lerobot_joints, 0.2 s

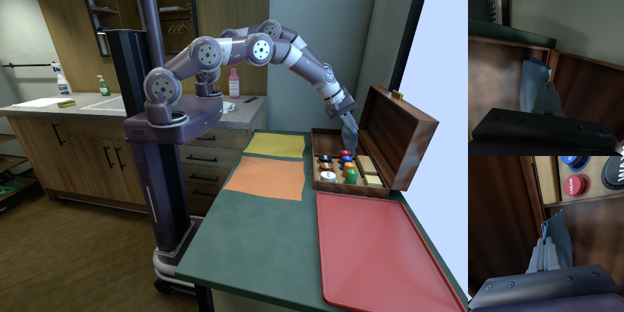R joints -30 59 17 44 -36 32 -33, 676 82 128, 61 -1 -80, -80 2 -61, 3. L joints 8 44 24 64 27 13 -124, 684 254 124, 59 -2 -81, 81 -2 59, 2. Torso joints 700. Base. Camera 453 -807 431, -25 86 -45, 97 26 -4
{"right_j1.pos": -29.7, "right_j2.pos": 58.7, "right_j3.pos": 16.8, "right_j4.pos": 44.3, "right_j5.pos": -35.7, "right_j6.pos": 32.0, "right_j7.pos": -32.8, "right_grip.pos": 3, "left_j1.pos": 7.9, "left_j2.pos": 44.0, "left_j3.pos": 24.5, "left_j4.pos": 63.9, "left_j5.pos": 26.6, "left_j6.pos": 12.9, "left_j7.pos": -123.7, "left_grip.pos": 2, "t1.pos": 699.7, "forward.pos": 0.0, "left.pos": 0.0, "turn_left.pos": 0.0}

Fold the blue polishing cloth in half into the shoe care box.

{"right_j1.pos": -30.3, "right_j2.pos": 57.3, "right_j3.pos": 19.3, "right_j4.pos": 45.7, "right_j5.pos": -38.0, "right_j6.pos": 30.8, "right_j7.pos": -29.5, "right_grip.pos": 6, "left_j1.pos": 8.2, "left_j2.pos": 42.0, "left_j3.pos": 28.7, "left_j4.pos": 63.8, "left_j5.pos": 31.2, "left_j6.pos": 11.4, "left_j7.pos": -128.6, "left_grip.pos": 0, "t1.pos": 699.7, "forward.pos": 0.0, "left.pos": -0.1, "turn_left.pos": 0.0}
